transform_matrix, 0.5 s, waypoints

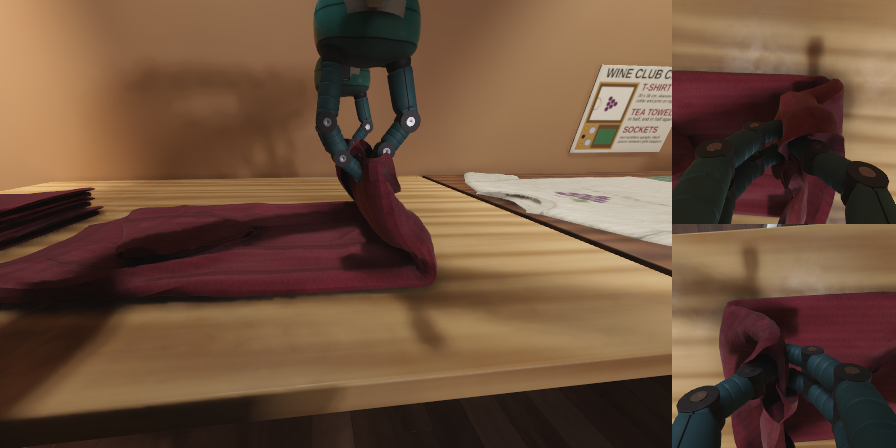R 423 61 124, 0 1 -100, -34 94 1, 1, tips 0 -13 145, 12 4 147, -12 5 147. L 592 122 124, 0 0 -100, 35 -94 0, 0, tips 0 12 145, 12 -5 147, -12 -6 147. Base. Head 15 22. Camera 186 24 152, 90 24 -37, 26 -97 0
right matrix: -0.940 -0.341 -0.003 0.423 -0.341 0.940 0.006 0.061 0.001 0.007 -1.000 0.124; gripper: 0.001; thumb: 0.000 -0.013 0.145; index: 0.012 0.004 0.147; middle: -0.012 0.005 0.147
left matrix: 0.939 0.345 -0.003 0.592 0.345 -0.939 -0.002 0.122 -0.003 0.001 -1.000 0.124; gripper: 0.000; thumb: 0.000 0.012 0.145; index: 0.012 -0.005 0.147; middle: -0.012 -0.006 0.147
base: 0.000 0.000 0.000
head: 0.262 0.384

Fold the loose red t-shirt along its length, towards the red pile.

right matrix: -0.940 -0.342 -0.003 0.423 -0.342 0.940 0.005 0.061 0.001 0.006 -1.000 0.124; gripper: 0.000; thumb: 0.000 0.015 0.130; index: 0.012 -0.018 0.135; middle: -0.012 -0.016 0.134
left matrix: 0.939 0.345 -0.003 0.592 0.345 -0.939 -0.003 0.123 -0.004 0.002 -1.000 0.124; thumb: 0.000 -0.016 0.130; index: 0.012 0.017 0.135; middle: -0.012 0.016 0.135
base: -0.029 0.085 0.002
